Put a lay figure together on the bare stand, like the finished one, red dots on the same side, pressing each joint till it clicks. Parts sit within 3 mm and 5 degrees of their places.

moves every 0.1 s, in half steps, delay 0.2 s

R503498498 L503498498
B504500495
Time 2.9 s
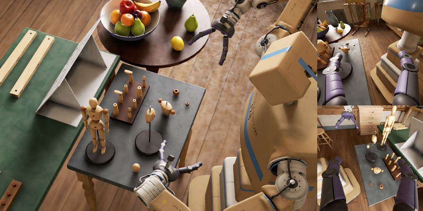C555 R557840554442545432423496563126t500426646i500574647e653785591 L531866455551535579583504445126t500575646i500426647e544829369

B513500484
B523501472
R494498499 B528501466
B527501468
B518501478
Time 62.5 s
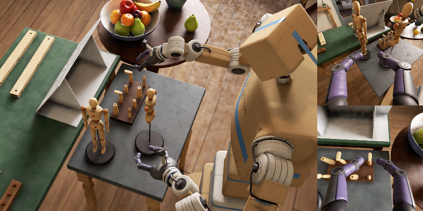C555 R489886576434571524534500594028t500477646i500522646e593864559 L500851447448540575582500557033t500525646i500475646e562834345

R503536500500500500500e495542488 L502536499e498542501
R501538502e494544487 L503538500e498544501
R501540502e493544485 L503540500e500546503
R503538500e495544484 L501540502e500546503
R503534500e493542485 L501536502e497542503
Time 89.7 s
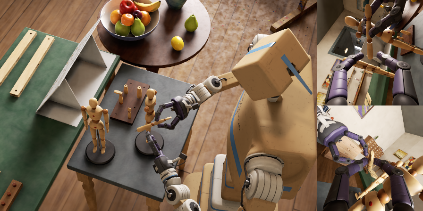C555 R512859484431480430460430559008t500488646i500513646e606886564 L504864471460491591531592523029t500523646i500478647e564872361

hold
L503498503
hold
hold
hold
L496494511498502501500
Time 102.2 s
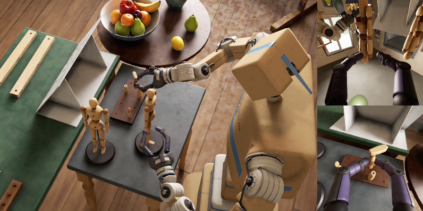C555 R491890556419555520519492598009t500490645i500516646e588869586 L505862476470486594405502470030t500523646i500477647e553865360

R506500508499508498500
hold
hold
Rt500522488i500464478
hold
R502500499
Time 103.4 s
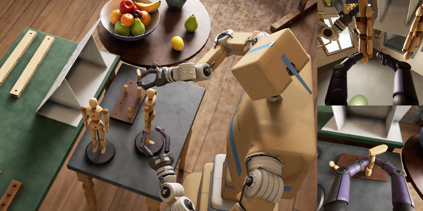C555 R493893558421556524525495597009t500490645i500515646e586865589 L505862476470486594405502470030t500523646i500477647e553865360

R503508497
R503508497
R503508497
R503508497
hold
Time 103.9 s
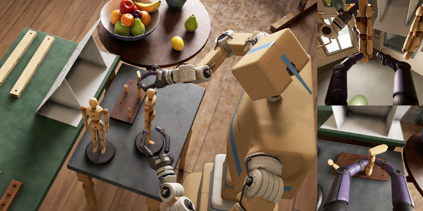C555 R493895558420555524525495597009t500490645i500515646e586866589 L505862476470486594405502470030t500523646i500477647e553865360

hold
R504500499t500517492i500471485
R504496499t500506498i500489497
Rt500499500i500501500
Rt500497500i500503500
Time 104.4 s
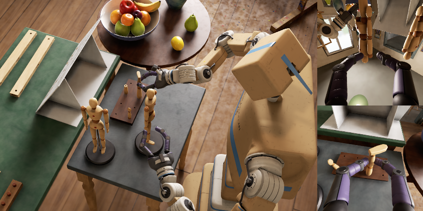C555 R493895558420556524525495597010t500489646i500516646e586866589 L505862476470486594405502470030t500523646i500477647e553865360

Rt500496499i500504499
Rt500496500i500501500
R512506495t500490500i500507500
R519516492i500505501
R521516494497502500500t500493500
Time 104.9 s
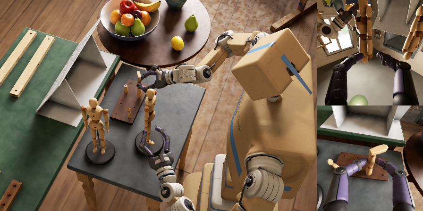C555 R494896557421556524525495597022t500482646i500520646e586866589 L505862476470486594405502470030t500523646i500477647e553865360

R522512495493502501500e507498505
R517508496491500502500e529502510
R514510501490494503500e554504515
R516512510490482510500
R518516516493470516500
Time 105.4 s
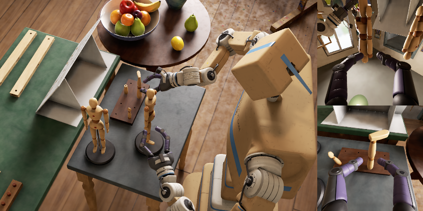C555 R498900557420556519524501597032t500475646i500524647e591865591 L505862476470486594405502470030t500523646i500477647e553865360

R517520517495462522500
R515524519497458525500
R514526520500458526500
R514526520500460526500
R510526518501464523500
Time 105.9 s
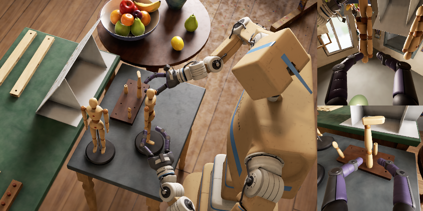C555 R501906561409539490491505599032t500475646i500524647e605856601 L505862476470486594405502470030t500523646i500477647e553865360

R507528515499468521500
R503524510499472521500
R501518504498474520500
R497512500497478515500
R496508498497484513500
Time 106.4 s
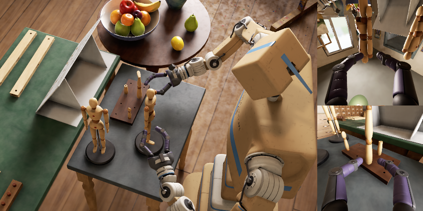C555 R502913564410521463462501593032t500475646i500524647e605858600 L505862476470486594405502470030t500523646i500477647e553865360

R497502497499490508500
hold
R502496499500500500500
hold
R499498498
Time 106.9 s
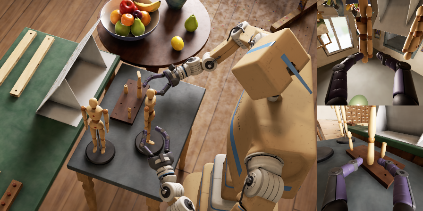C555 R501914564412515455455500589032t500475646i500524647e603861597 L505862476470486594405502470030t500523646i500477647e553865360

R488500495
R476502489498500501500
R472502484
R470500483t500504501i500494500
R479500487
R484498490t500505500i500494500
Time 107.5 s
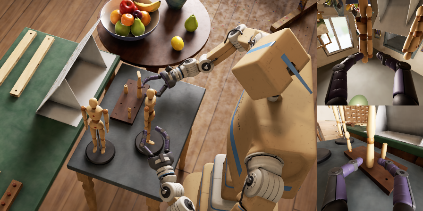C555 R496915561412514455455501589032t500475646i500524647e599864594 L505862476470486594405502470030t500523646i500477647e553865360

Rt500506500i500494500
R500498497t500506500i500494500
Rt500505500i500494500
Rt500505498i500491497
Rt500514493i500477489
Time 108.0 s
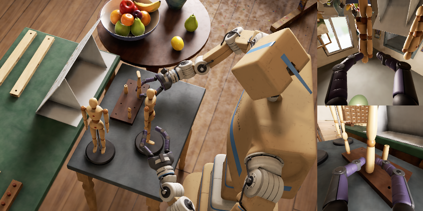C555 R493915560412514455455500589017t500483647i500517648e597865593 L505862476470486594405502470030t500523646i500477647e553865360

Rt500523488i500465479
Rt500524487i500464478
Rt500524488i500463478
hold
hold
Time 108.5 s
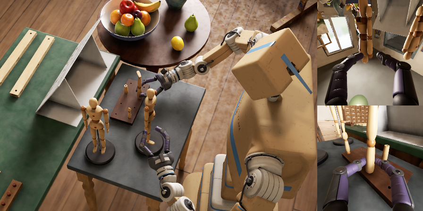C555 R493916560412514455455501589013t500485645i500515647e597865593 L505862476470486594405502470030t500523646i500477647e553865360

hold
hold
R500498500
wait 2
R503478500504500502500 L512506505499502477500
R504460499511500504500 L523514509500504453500
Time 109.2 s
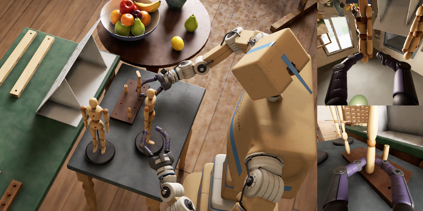C555 R493916560412514455455501589013t500485645i500515647e597865593 L505862476470486594405502470030t500523646i500477647e553865360

R511452491524498511500 L530518512503504441500
R522456482541496518500 L530518512504504435500
R530456473552494525500e512466527 L530520512504506427500
R533458468556490527500 L527518511506506422500
R535458461562486529500 L526518513507504420500
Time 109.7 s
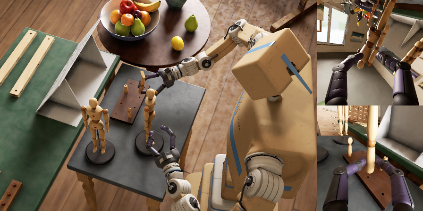C555 R497905557411516458455469584013t500485645i500515647e601857600 L512868479470500595420554475030t500523646i500477647e554866360

R539458456568480532500 L527518511508502418500
R536458452569476537500 L526516510507502417500
R532462451571474540500 L524516511507502414500
R526468450571474543500 L522516511507502414500
R522476451568472545500 L520516509507500417500e482494510
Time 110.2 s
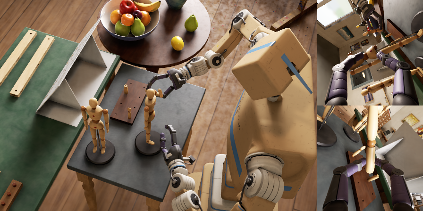C555 R506895545414517452463415538013t500485645i500515647e603850605 L519874483478514597482597481030t500523646i500477647e553867362

R518478452566470549500 L520516509506500415500
R512484451565470550500 L520516509504500417500
R508488450562470553500 L522516511504498417500
R505492449558470556500 L522516511504498417500
R499498449554472559500 L522518511501500416500
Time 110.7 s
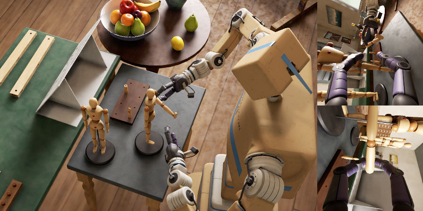C555 R510890531421512439505404474013t500485645i500515647e601850604 L524879486492521597556582487030t500523646i500477647e550867365

R495500450552472563500 L523518509500500415500
R493504451546472563500e457520479 L523518509500500418500
R492506452541476562500e453522474 L522518511499502423500
R489508455534478560500 L522518511500502430500
R490508459530480558500 L524518511501502435500
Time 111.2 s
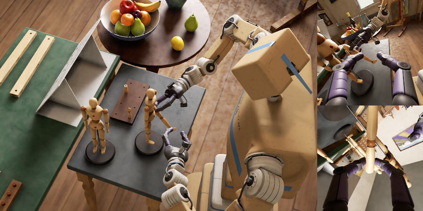C555 R509891518435501424562444446013t500485645i500515647e591856599 L530885489509520597597519487030t500523646i500477647e549870371

R489506465523484553500 L524520511502504442500
R490506469516486549500t500523489i500463477 L523518509501504450500
R491504476511488542500 L523518509503504456500
R492502481508490535500 L523518509504504463500
R498500488504494520500 L515510506502504480500
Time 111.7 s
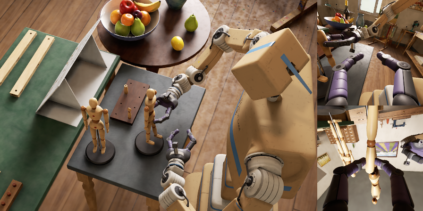C555 R506893509450488414587493451013t500485645i500515647e581862590 L537890493521511597593467484030t500523646i500477647e551875377

R501498494
L502498499500500500500
hold
hold
R502494499
R502490499499498498500
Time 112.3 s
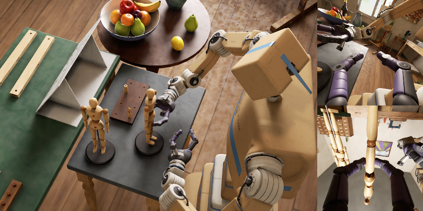C555 R505893507454485413588501453013t500485645i500515647e579864587 L538892493523508597589459482030t500523646i500477647e552876379

R502488499
R502486499500498500500
R502486499
R502486499
R503488500
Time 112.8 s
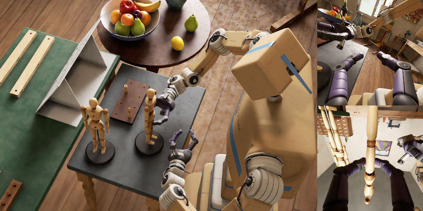C555 R505891507455485412589500454013t500485645i500515647e579862588 L538892493523508597589459482030t500523646i500477647e552876378

R503486500
R503486497
R502488499
R502488499
hold
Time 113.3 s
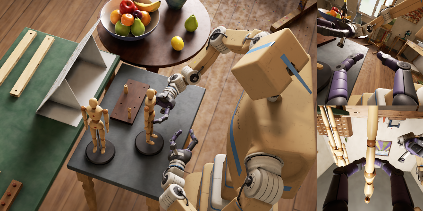C555 R505889507455486412589500454013t500485645i500515647e579861590 L538892493523508597589459482030t500523646i500477647e552876378

hold
R502494499t500517493i500470484
R502496499t500506498i500489496
Rt500499500i500501500
Rt500497500i500503500
Rt500495500i500504500
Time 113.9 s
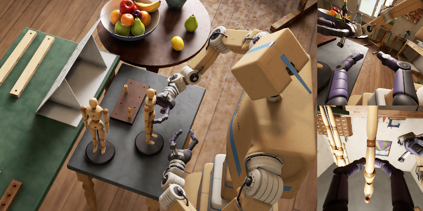C555 R505889507455485412589501454014t500484645i500516647e579861590 L538892493523508597589459482030t500523646i500477647e552876378

R504500502t500491500i500509499
R511500517t500494500
R519500533499502498500i500505500
R521502535493506488500i500501500
R516504529483510476500
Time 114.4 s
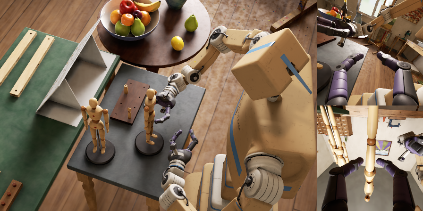C555 R506888510454485412589500454032t500475646i500525646e582860592 L538892493523508597589459482030t500523646i500477647e552876379

R509504521472516463500
R503506516468518454500
R498508517461520449500t500505499i500492498e532516497
R496510517455520441500t500502500i500497500
R493510516451520440500t500506498i500489497
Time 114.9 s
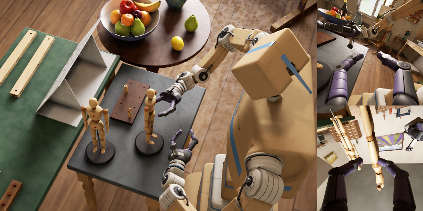C555 R508890517439484422577463448032t500476645i500525646e591864593 L538892493523508597589459482030t500523646i500477647e552876378

R491512518446522438500t500498501i500501501
R490512516445522439500t500505499i500493498
R489512514445522442500t500498502i500504502
R489512514443522443500
R489512514440524443500t500497501
